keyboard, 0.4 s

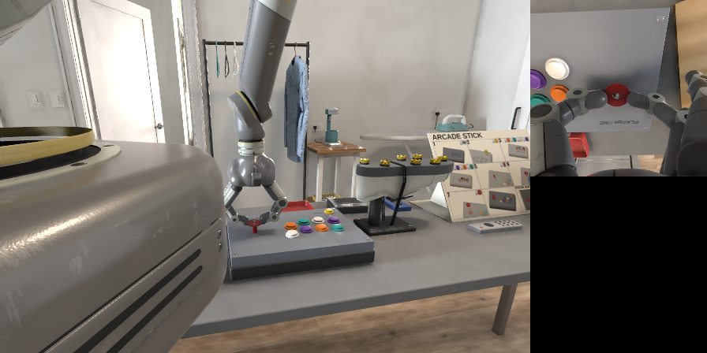R -33 289 611, 0 100 0, -99 0 -10, 26, tips 0 -28 158, 30 100 174, 0 22 160, -30 109 170. Base. Camera 377, 0 27 96, 100 2 0

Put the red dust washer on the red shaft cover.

> f3 x15
